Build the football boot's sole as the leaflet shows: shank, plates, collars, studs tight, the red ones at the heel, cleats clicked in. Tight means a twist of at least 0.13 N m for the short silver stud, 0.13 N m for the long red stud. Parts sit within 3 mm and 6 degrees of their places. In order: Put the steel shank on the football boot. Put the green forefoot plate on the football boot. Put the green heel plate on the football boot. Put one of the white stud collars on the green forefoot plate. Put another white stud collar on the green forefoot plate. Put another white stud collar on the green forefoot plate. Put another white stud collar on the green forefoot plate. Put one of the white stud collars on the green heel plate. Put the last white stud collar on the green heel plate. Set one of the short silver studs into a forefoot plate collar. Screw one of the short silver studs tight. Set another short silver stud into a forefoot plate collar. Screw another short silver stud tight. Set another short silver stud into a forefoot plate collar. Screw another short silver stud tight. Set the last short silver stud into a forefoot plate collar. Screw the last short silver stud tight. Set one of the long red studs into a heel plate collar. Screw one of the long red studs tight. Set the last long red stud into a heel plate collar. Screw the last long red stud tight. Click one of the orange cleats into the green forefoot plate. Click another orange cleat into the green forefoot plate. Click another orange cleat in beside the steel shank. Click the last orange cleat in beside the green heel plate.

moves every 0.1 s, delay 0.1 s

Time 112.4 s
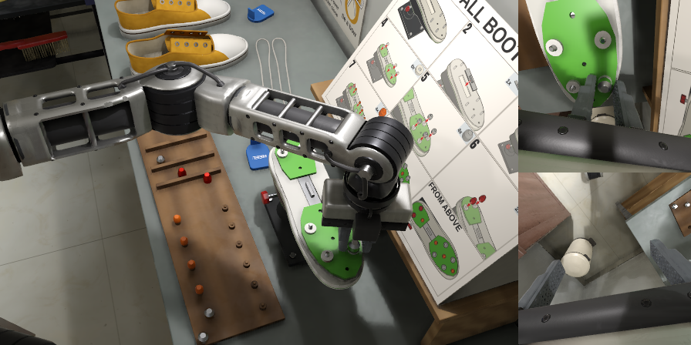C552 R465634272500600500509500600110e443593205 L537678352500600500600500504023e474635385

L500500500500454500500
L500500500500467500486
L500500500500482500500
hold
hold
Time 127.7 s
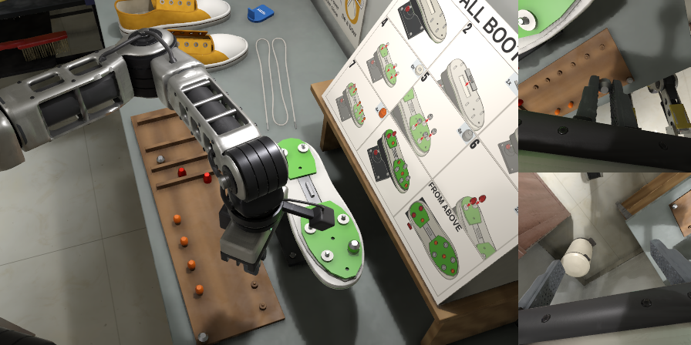C552 R465634272500600500509500600110e443593205 L502677345500600499465499406015e463635404

L532481504500470499500
L535486505500470499500
L538491505500471499500
L531501504500478500500
L518511502501490500500
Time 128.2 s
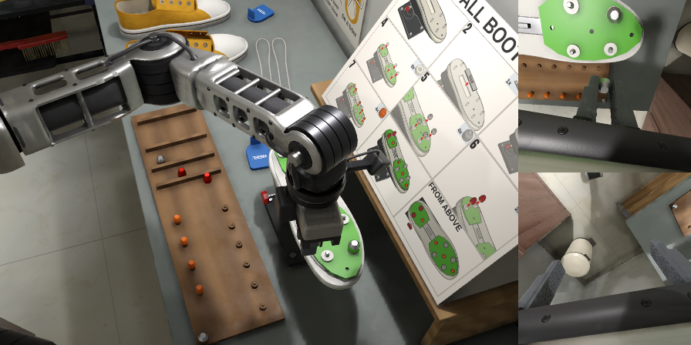C552 R465634272500600500509500600110e443593205 L521668348500600500522500402015e469631395

L508514501501498499500
L502507500500500499500
L500502500
hold
hold
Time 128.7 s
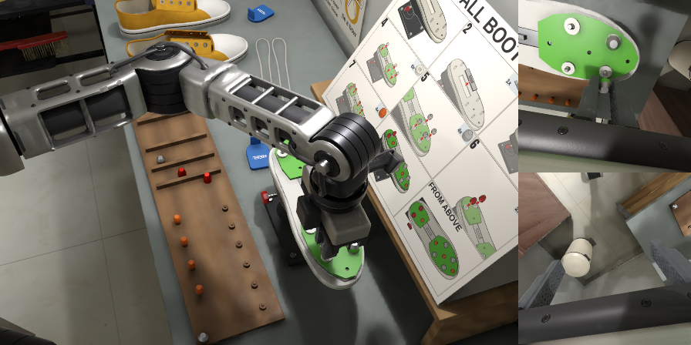C552 R465634272500600500509500600110e443593205 L526672348500600500531500405015e471632392

L501501501
L502502501
L503504501
L503505500
L502505500
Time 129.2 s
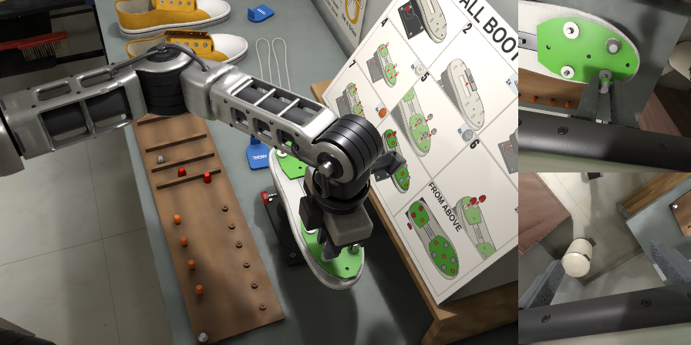C552 R465634272500600500509500600110e443593205 L527673349500600500530500405015e471632392

L500505500
L500505500
L500505501
L500505500
L500505500
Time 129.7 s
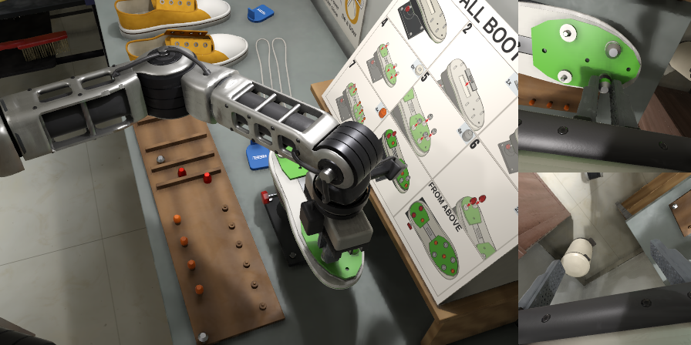C552 R465634272500600500509500600110e443593205 L527676349500600500530500405015e471634392

L500504500
L500502500
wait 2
L500502500500512500500
L500502500500526500500
L500502500500541500500
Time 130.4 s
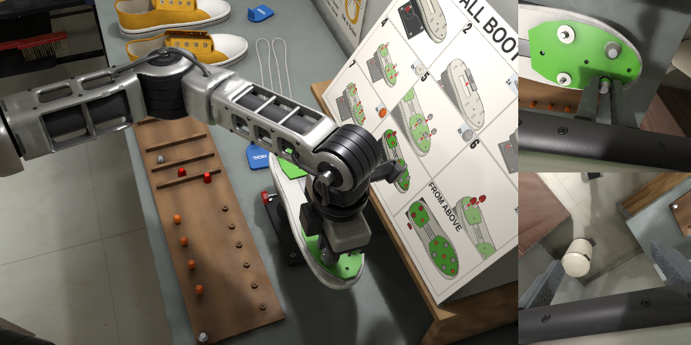C552 R465634272500600500509500600110e443593205 L527677349500600500523500403015e471634392

L500501500500552500500
L500501500500557500500
L500501500500558500500
L500501500500557500500
L500501500500557500500
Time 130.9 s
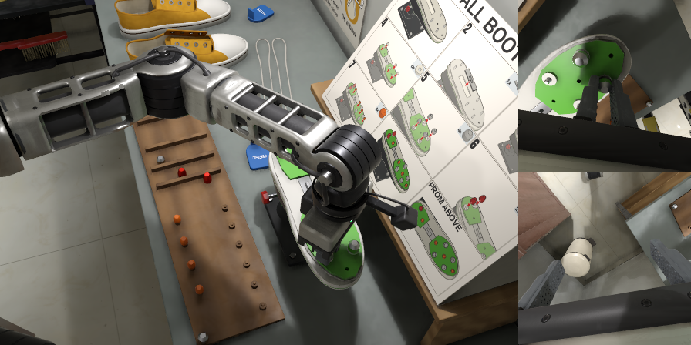C552 R465634272500600500509500600110e443593205 L527677349500600500434500425015e471634392

L500501500500557500500
L500501500500557500500
L500501500500557500500
L500501500500557500500
L500501500500558500500
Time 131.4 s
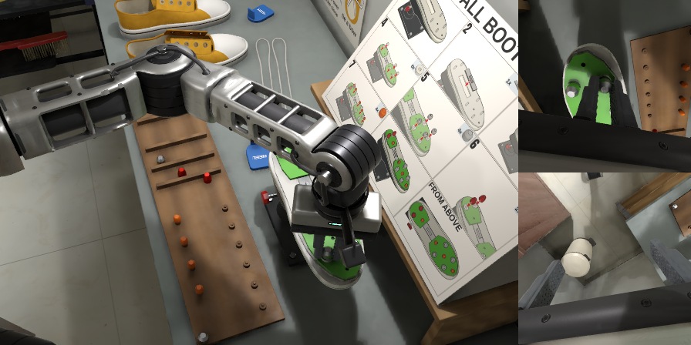C552 R465634272500600500509500600110e443593205 L527677349500600500403500523015e470633393

L500501500500558500500
L500501500500557500500
L500500500500557500500
L500500500500557500500
L500501500500555500500
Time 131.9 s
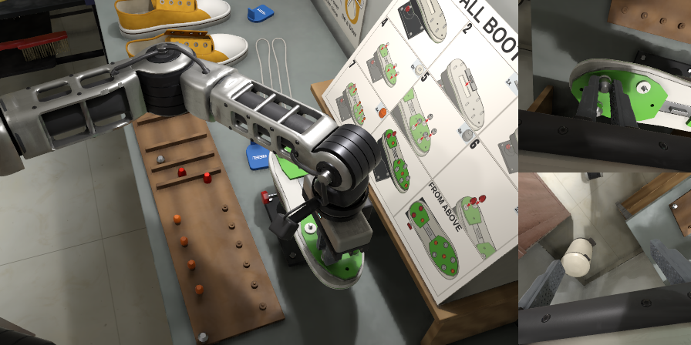C552 R465634272500600500509500600110e443593205 L527677349500600500477500597015e470633393

L500500500500545500500
L500500500500532500510
L500500500500517500507
L500500500500506500500
hold
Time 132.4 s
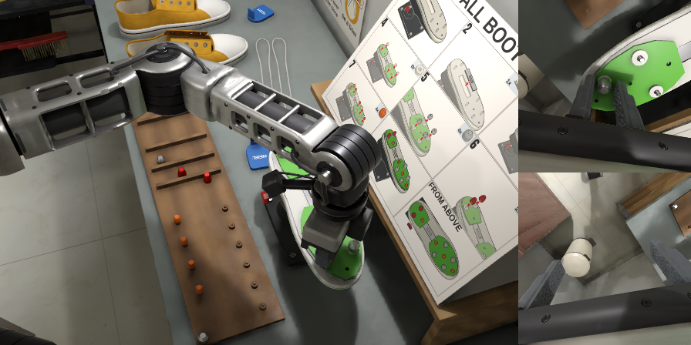C552 R465634272500600500509500600110e443593205 L527677349500600500547500588024e470632393

L500500500500498500500
L500500500500487500500
L500500500500474500500
L500500500500459500500
L500500499500447500500e501498500
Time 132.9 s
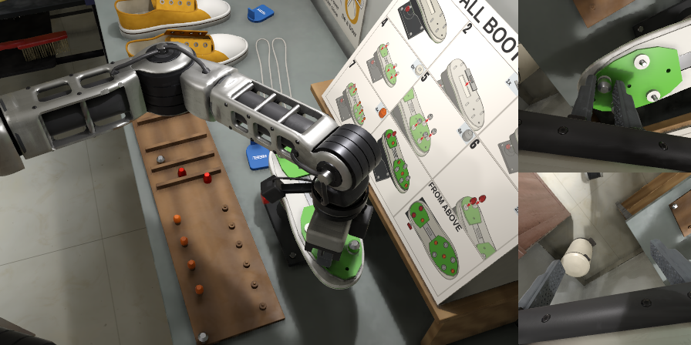C552 R465634272500600500509500600110e443593205 L527677349500600500530500596022e470633393

L500500499500443500500
L500500500500442500500
L500500501500441500500
L500500500500441500500
L500500500500442500500
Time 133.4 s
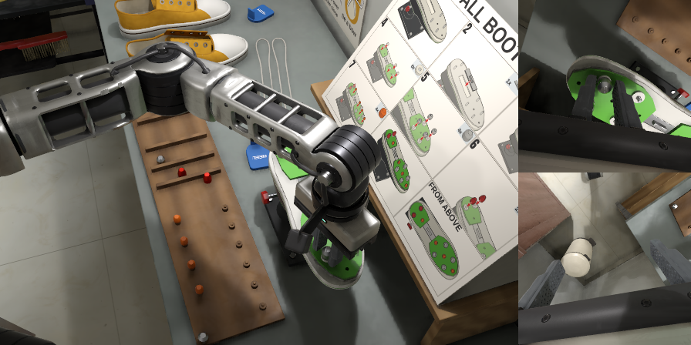C552 R465634272500600500509500600110e443593205 L527677349500600500430500572022e470632393

L500500500500442500500
L500500500500442500500
L500500500500442500500
L500500500500441500500
L500500500500441500500
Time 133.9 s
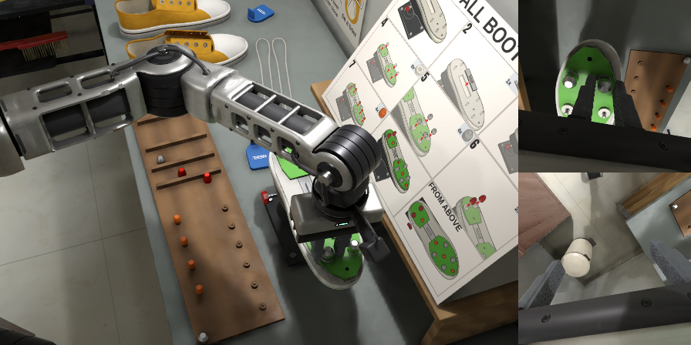C552 R465634272500600500509500600110e443593205 L527677349500600500405500469022e470633393

L500500500500442500500
L500500500500442500500
L500500500500441500500
L500500500500441500500e501497500
L500500500500442500500
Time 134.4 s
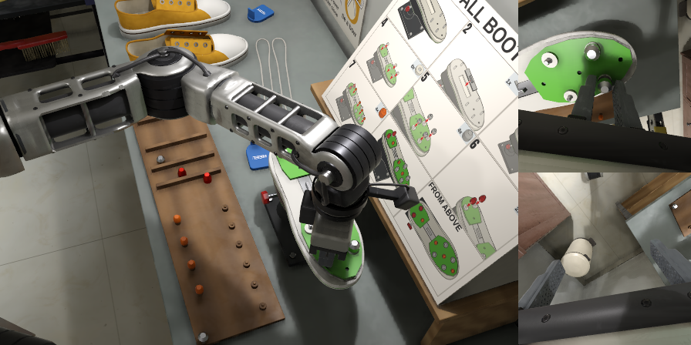C552 R465634272500600500509500600110e443593205 L527677349500600500487500401022e470634392

L501499500500442500500
L500500500500442500500
L500501500501441500500
L500500500500441500500
L500500500500442500500
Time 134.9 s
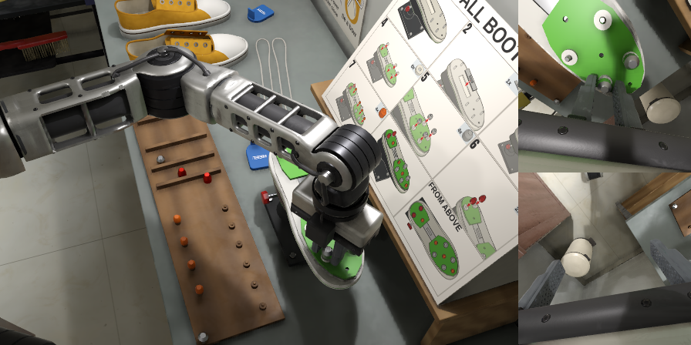C552 R465634272500600500509500600110e443593205 L527677349500600500584500445022e471634392

L500500500500442500500
L500500500500444500500
L500500500500454500500
L500500500500467500486
L500500500500482500500
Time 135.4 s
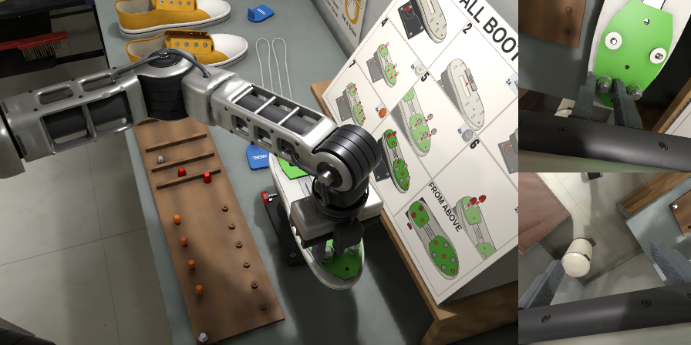C552 R465634272500600500509500600110e443593205 L527677349500600500590500544022e471635392

hold
hold
hold
hold
L500500500500512500500
L500500500500527500500
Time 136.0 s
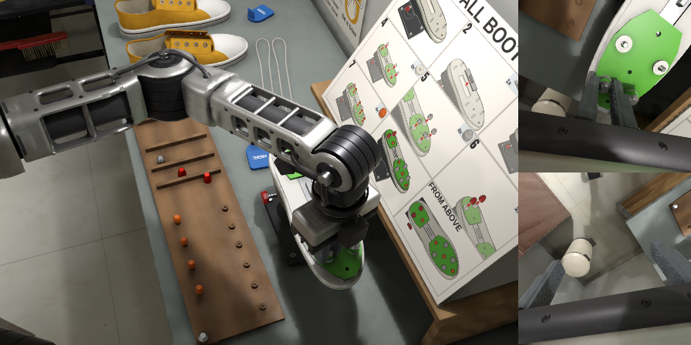C552 R465634272500600500509500600110e443593205 L527677349500600500581500558015e471635392

L500500500500542500500
L500500500500553501500
L500500500500557501500
L500500500500558500500
L500500500500559500500
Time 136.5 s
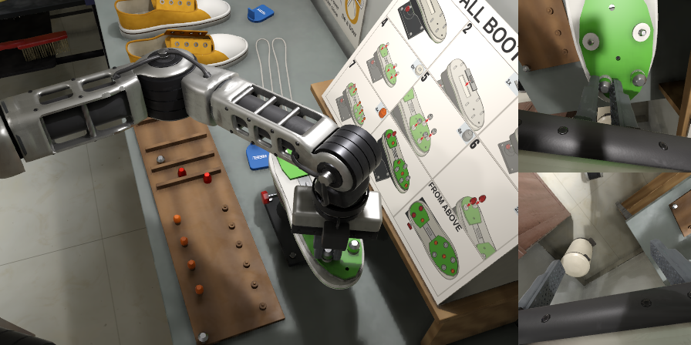C552 R465634272500600500509500600110e443593205 L527677349500600500598500480015e471635392

L500500500500559500500
L500500500500558500500
L500500500500558500500
L500500500500559500500
L500500500500559500500
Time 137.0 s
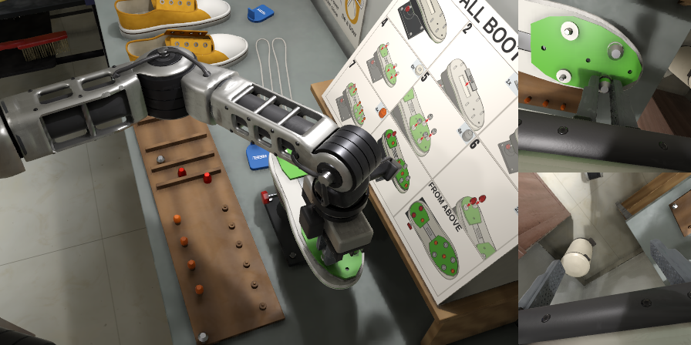C552 R465634272500600500509500600110e443593205 L527677349500600500525500403015e471634392

L500500500499558500500
L500500500500558500500
L500500500500559500500
L500500500500559500500
L500500500500558500500
